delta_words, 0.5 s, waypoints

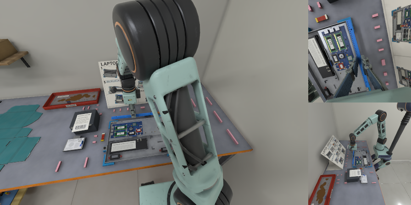R -122 520 447, -1 100 0, -15 0 99, 13. Base. Camera 1383, 0 69 72, 100 0 0

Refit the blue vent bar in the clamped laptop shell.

R right 28 down 14 near 8 tipright 1 close 13 B500500500
